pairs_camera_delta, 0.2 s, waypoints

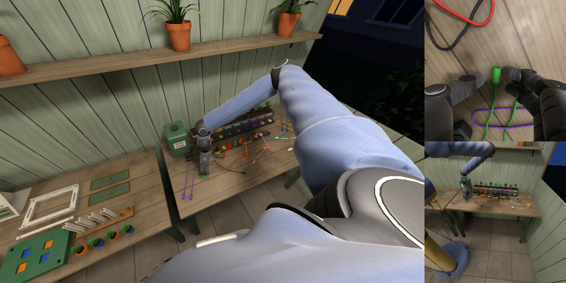R -40 181 982, 1 66 75, -13 75 -65, 35, tips 0 -29 177, 15 28 178, -15 29 178. Base. Camera 1734, 0 -66 -75

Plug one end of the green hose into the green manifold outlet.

position x=+0 y=+8 z=+9 rotation rx=+0.2 ry=+0.2 rz=+0.4 grip=+1 thumb thumb_x=+0 thumb_y=+0 thumb_z=+0 index index_x=+0 index_y=+0 index_z=+0 middle middle_x=+0 middle_y=+0 middle_z=+0 | base forward=+0 left=+1 turn_left=+0.0
